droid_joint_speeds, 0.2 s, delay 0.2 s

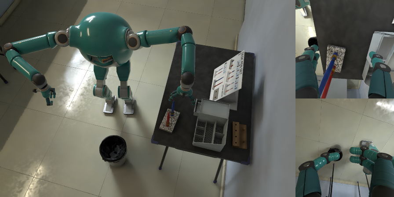R joints 80 92 -48 126 91 -85 -132, 425 -303 765, 0 0 -100, -99 -13 0, 21, tips 0 -20 129, 12 19 130, -12 18 130. L joints 73 118 -51 92 -66 82 80, 429 549 852, -1 -4 -100, 19 98 -4, 126, tips 0 73 146, 12 -74 146, -12 -74 147. Torso joints 314. Base. Camera 1233 431 2178, -52 -6 -85, -8 100 -2

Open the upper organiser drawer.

[-0.01, 0.01, 0.00, 0.00, 0.00, 0.01, 0.00, 0.83, 0.000, 0.000, 0.000, 0.000, 0.000, 0.000, 0.000, 0.000, 0.000, -0.01, -0.03, 0.01, -0.10, -0.01, 0.03, -0.07, 0.00, 0.000, 0.011, -0.004, 0.000, 0.000, 0.000, 0.000, 0.000, 0.000, 0.000, 0.000, 0.000, 0.00]
